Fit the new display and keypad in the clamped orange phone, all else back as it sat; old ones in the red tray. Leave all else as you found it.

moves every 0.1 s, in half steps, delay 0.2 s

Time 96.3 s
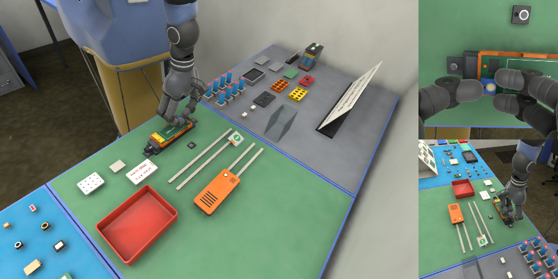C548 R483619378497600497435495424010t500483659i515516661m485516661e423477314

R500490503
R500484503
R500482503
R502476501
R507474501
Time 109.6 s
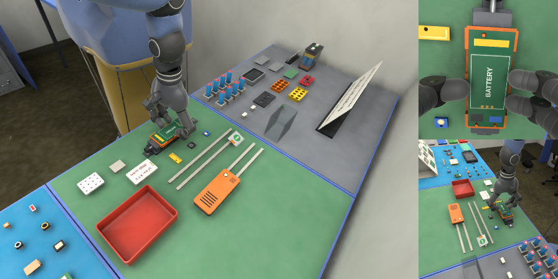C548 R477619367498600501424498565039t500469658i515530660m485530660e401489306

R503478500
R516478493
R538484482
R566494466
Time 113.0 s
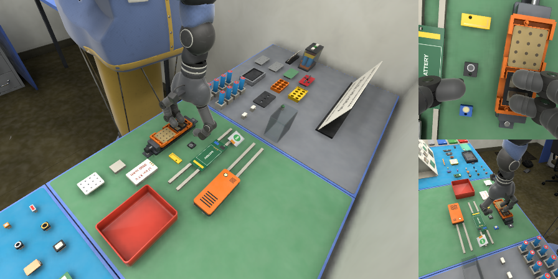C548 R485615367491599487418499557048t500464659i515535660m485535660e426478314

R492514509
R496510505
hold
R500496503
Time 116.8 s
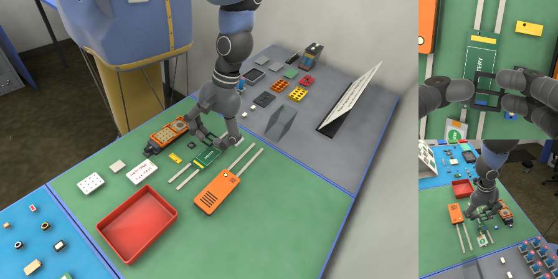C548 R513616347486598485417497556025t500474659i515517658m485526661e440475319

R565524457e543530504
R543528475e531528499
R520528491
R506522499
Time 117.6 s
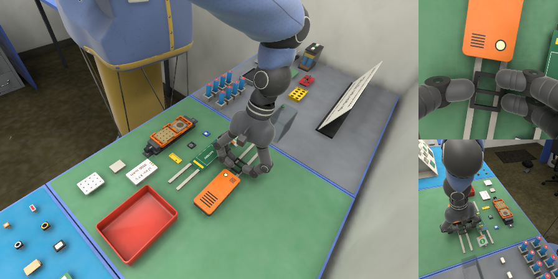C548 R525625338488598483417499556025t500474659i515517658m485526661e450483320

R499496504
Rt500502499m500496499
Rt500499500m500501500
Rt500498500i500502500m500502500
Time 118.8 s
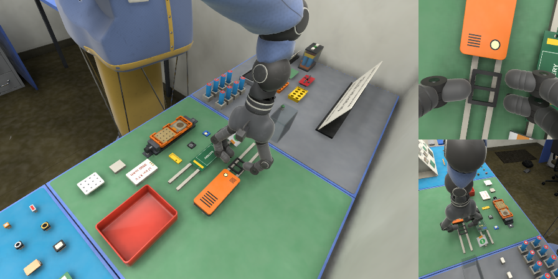C548 R522619341488598483417500556035t500471659i515527660m485528660e447479320

R414484562500496503500e461480494
R408486570502496504500e459488490
R402488570503496503500e456488490
R404490569503496503500e461486494
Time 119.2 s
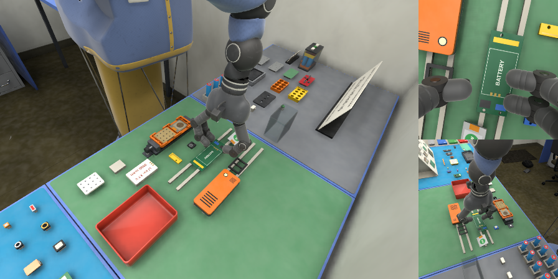C548 R505616353488598483416499553035t500471659i515528660m485528660e438475319

R409490565
R420492558502498504500
R442502543502498504500
R465516528
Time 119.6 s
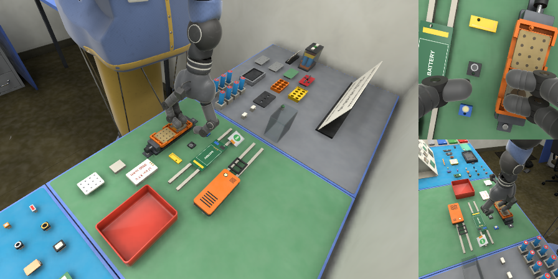C548 R484614367488598483414498551035t500471659i515528660m485528660e431472318

R485520516
R495516506
Re500506497
R500500503
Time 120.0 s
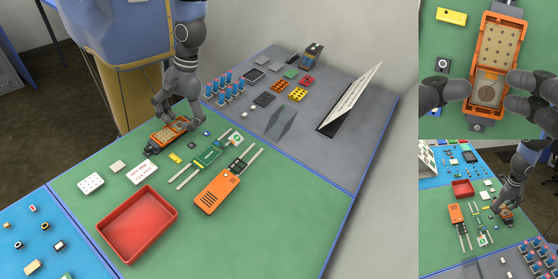C548 R481618370487598484414496551035t500471659i515528660m485528660e432475317

hold
hold
R500506503
R500514503
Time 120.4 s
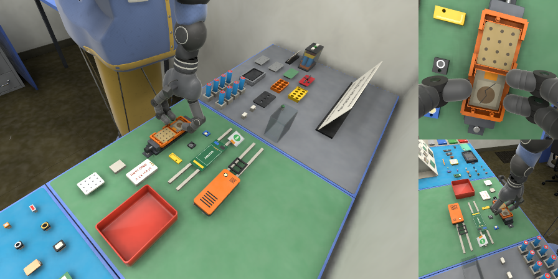C548 R481618370487598484414496551035t500471659i515528660m485528660e433474318

R502510501
hold
R500500503500500500500
hold
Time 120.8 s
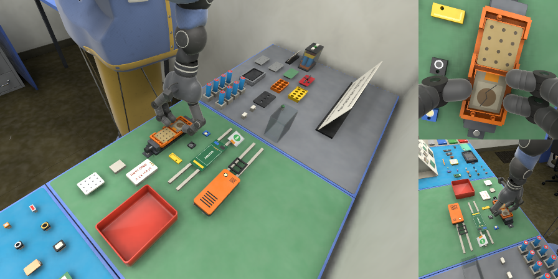C548 R481620370486598485414496551034t500471659i515527660m485528660e434476317

Rt500504500i500496500m500496500
Rt500505500m500495500
Ri500496500
Rt500499500i500496501m500500501
Rt500500499i500499500m500499500
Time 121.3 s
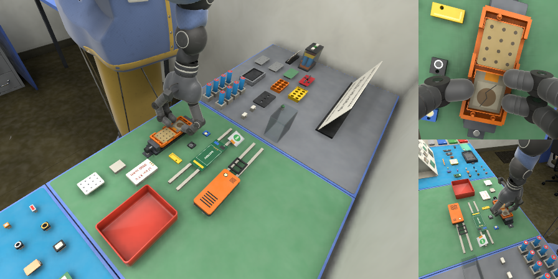C548 R481620370486598485414496551029t500473659i515524660m485526660e434476317

Rt500503498i500498499m500497499
Rt500506497i500497498m500495498
Rt500507497m500494498
Rt500508497i500496499m500493498
Rm500492498
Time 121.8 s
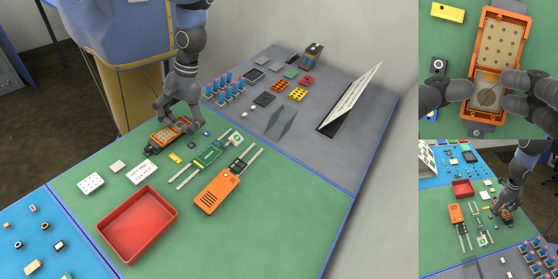C548 R481620370486598485414496551027t500474658i515520658m485526660e434476317

R502498501
hold
Ri500499500m500490497
R500494503
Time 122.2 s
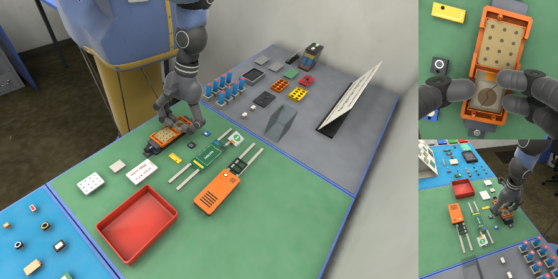C548 R481620370486598485414496551025t500475659i515517658m485527660e433476317

R500488503
R499476502
R499464502
R498444499e463460511
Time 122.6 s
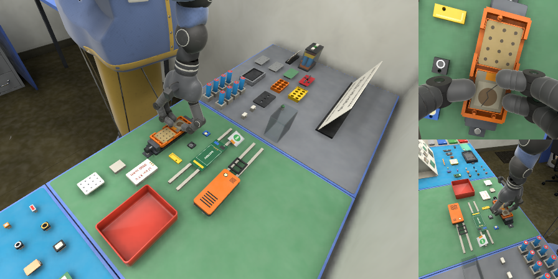C548 R481618370486598485414496551025t500475659i515517658m485527661e432474317

R498424490e445448514
R494410467t500507497i500499500m500489496e417450510
R490412443500504500500e399460504
R486442435500524500500e416484496
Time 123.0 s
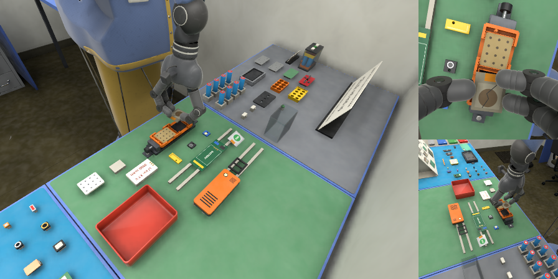C548 R480603366487598484414496551024t500475658i515517658m485527661e420464320

R487476436500544503500e443508488
R490498430500554503500t500508497i500499500m500488495e454526481
R487510420499554502500e452534477
R482520408497554500500e447540473
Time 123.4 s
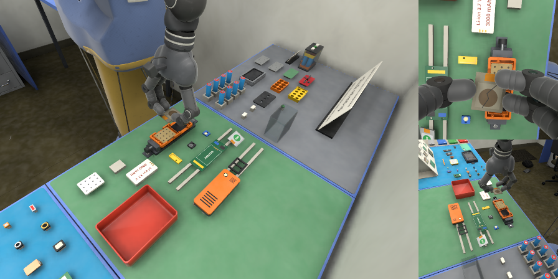C548 R477596349482598491435495576023t500475659i515516658m485527661e405463319

R478526397497554500500e450546473
R477530392497554500500e450548473
R477530392497552500500e455546476
R477530392497552500500e458546479
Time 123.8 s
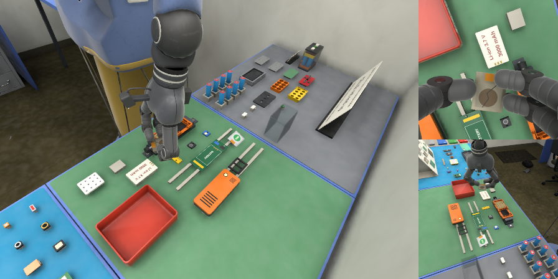C548 R472602326479598499472495596023t500476659i515515658m485527662e393473313

R479530393496554499500e464544481
R480528407497552500500
R485524426497544500500
R492526450496526499500
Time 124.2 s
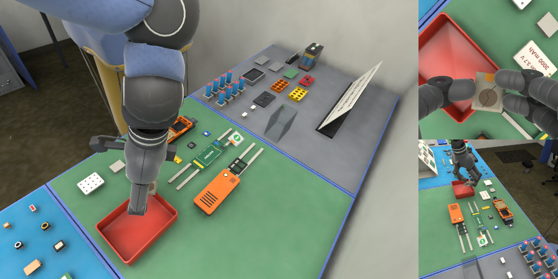C548 R467609304480598508511495599023t500476659i515515658m485527662e385482309

R495530471
R497526487497500500500
R500518500
R502508501
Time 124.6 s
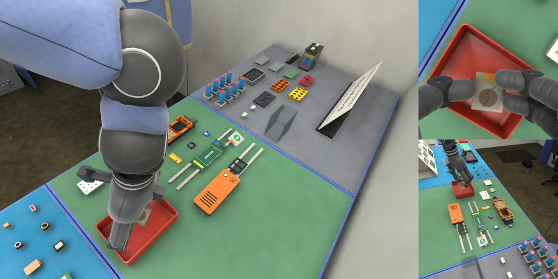C548 R465616297480598508518496598023t500476659i515515658m485527662e384487307

hold
R500496503
hold
hold
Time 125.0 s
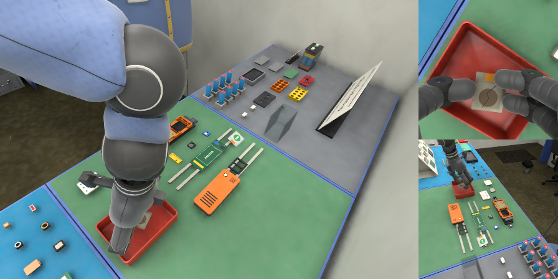C548 R466616297480598507518496598023t500476659i515515658m485527662e384488307

hold
R499502504501500498500
R498510506
R498518506503500500500t500507497m500487494e504512495
R501522506e507512495
R502520504
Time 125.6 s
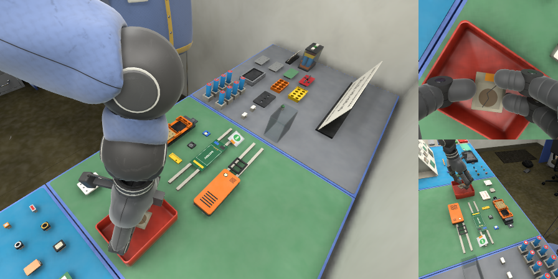C548 R465618298481598508518495598023t500476659i515515658m485527661e384489306

R500514503
R499506502
hold
hold
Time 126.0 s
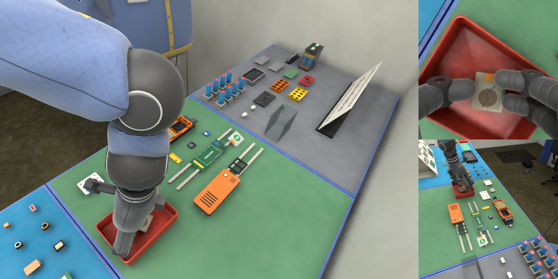C548 R465623298481598509518494598023t500475660i515515658m485527661e385491306

hold
R500494503t500504498m500493497
Rt500499500m500499500
Rt500498500i500502500m500502500
Rt500497500i500503500m500503500
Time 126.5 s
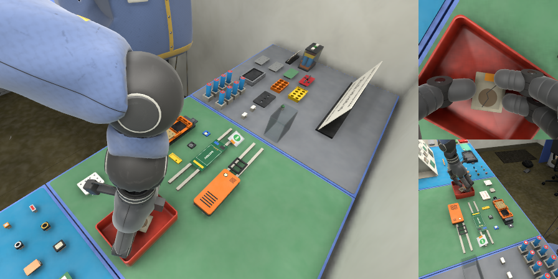C548 R465623298481598509518494598023t500475660i515515658m485527661e385491306

Rt500495500i500507501m500506500
R500496503t500495499i500511501m500504499
R500488503i500510501m500500499
R500480503t500499499i500507501m500498499
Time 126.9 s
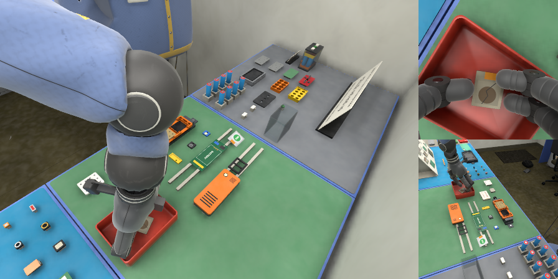C548 R465623298481598509518494598033t500470659i515521659m485531661e385491306

R500466503
R503452505i500502501
R513430516e500466513
R523416529500498500500e507456516
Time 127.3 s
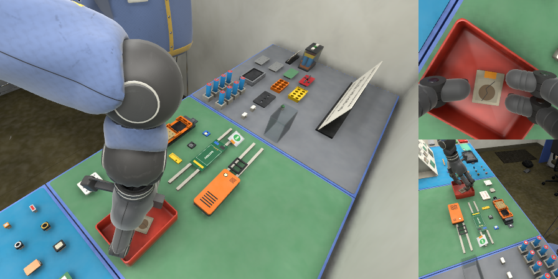C548 R466616298481598509518494598037t500469658i515528660m485530660e383488307

R538428546501486498500e520462514
R552456560503474497500e534474509
R565486573502464494500e547486505
R572506583503458493500e558494501
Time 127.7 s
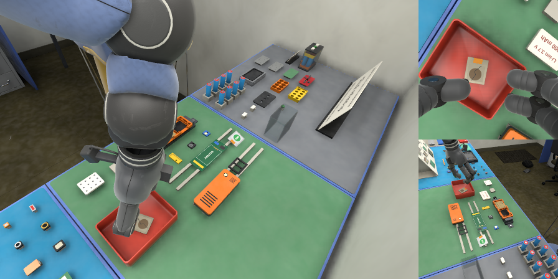C548 R474602307482598507508494600037t500469658i515529660m485530660e388479310

R576516590503458493500e567500500
R578520591505460491500e571504501
R580522592505462491500e576508502
R580522592503462490500e577510503
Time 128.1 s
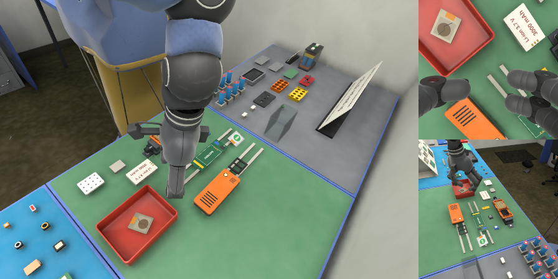C548 R488604323485599504480493598037t500469658i515529660m485530660e403477311

R580524592503462490500e579510507
R577522593505462491500
R580522592505462491500
R576522590503462493500e586516515
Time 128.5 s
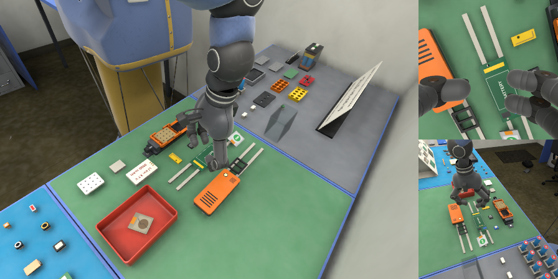C548 R506610342490599503452493588037t500469658i515529660m485530660e423478313

R570520582502462491500e577512519
R560520569502466491500e563514515
R542522550503478493500e545520508
R525526530
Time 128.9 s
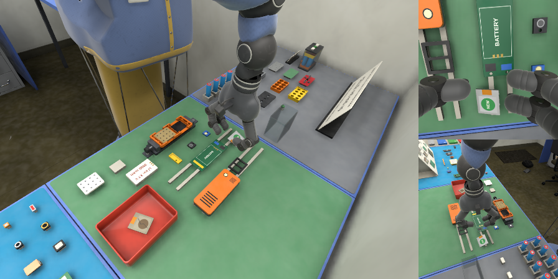C548 R522615360494600502429494570037t500469658i515529660m485530660e441480318

R512524514
R503516505
R500508503
hold
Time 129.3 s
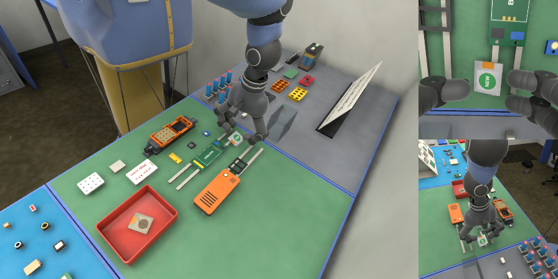C548 R527620366496600503424495565037t500469658i515529660m485530660e446483318

hold
hold
R503498500t500505500i500495500m500495500
R507500498
R507504498i500495500m500495500
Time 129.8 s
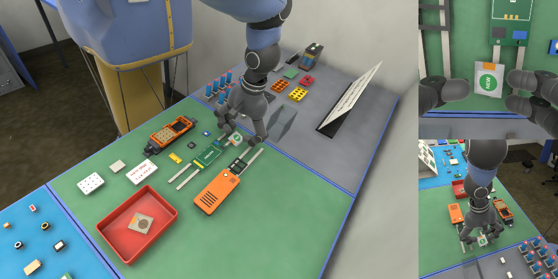C548 R528621366496600503424495565037t500469658i515529660m485530660e446484318

R506508499t500503500i500495500m500495500
R503510500i500495500m500495500
R502510501t500502500m500496500
R500508503t500503500
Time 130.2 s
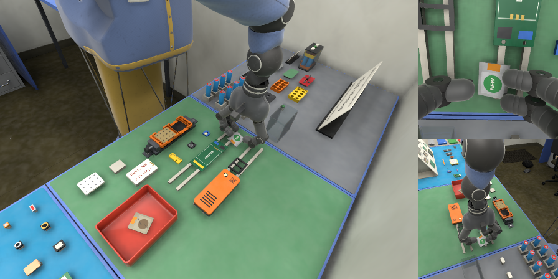C548 R529623365496600503424495565026t500475658i515522660m485523660e447486318

R499504504t500499500
R498502506t500501499i500498499m500498499
R494500508t500502500i500500501m500499500
R492498509t500502500i500499500m500499500
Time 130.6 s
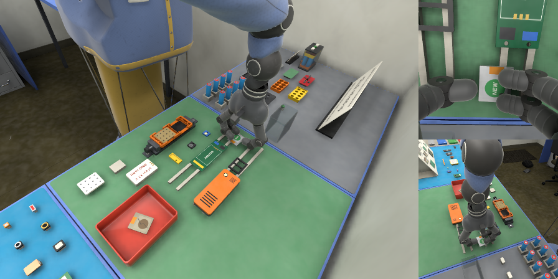C548 R529625365496600503424495565021t500476658i515519660m485520660e448487317

R494498508t500503499i500498499m500498499
R496496505t500501500i500501500m500501500
hold
R500494503i500502501
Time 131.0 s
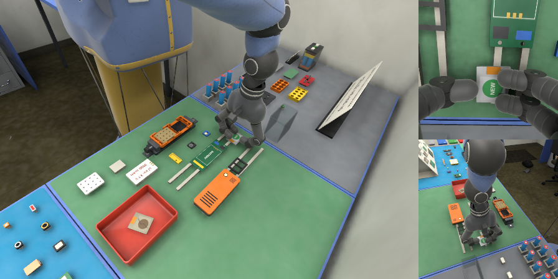C548 R527625366496600503424495565017t500479658i515518659m485518659e447487317

hold
hold
hold
R499492502t500492500i500509500m500509500
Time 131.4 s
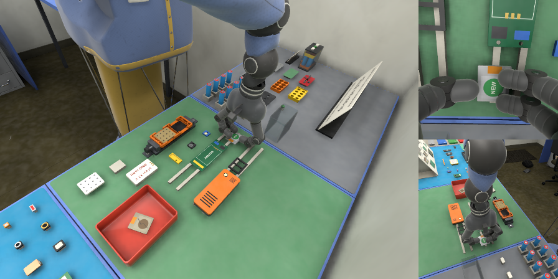C548 R527624366496600503424495565019t500479658i515520660m485520660e447486317

R499486502499498502500t500491500
R499486502495494503500i500508500
R497492503489490504500e528478523
R495496503482486509500
R492496504478482511500
